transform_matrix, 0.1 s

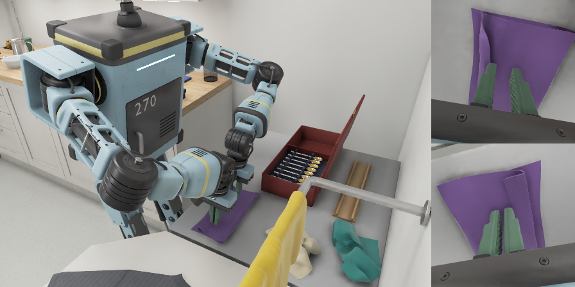R 339 -73 30, -9 0 -100, -100 0 9, 5. L 328 69 35, -8 0 -100, 100 -1 -8, 19. Base. Camera 747 -718 750, -45 73 -50, 86 51 -2
right matrix: 0.001 -0.996 -0.088 0.339 -1.000 -0.001 0.000 -0.073 0.000 0.088 -0.996 0.030; gripper: 0.005
left matrix: 0.008 0.997 -0.082 0.328 1.000 -0.008 0.003 0.069 0.003 -0.082 -0.997 0.035; gripper: 0.019
base: 0.000 0.000 0.000

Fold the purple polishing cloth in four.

right matrix: 0.002 -0.996 -0.094 0.342 -1.000 -0.002 -0.002 -0.071 0.001 0.094 -0.996 0.026; gripper: 0.008
left matrix: 0.008 0.995 -0.100 0.333 1.000 -0.008 0.002 0.061 0.001 -0.100 -0.995 0.032; gripper: 0.010
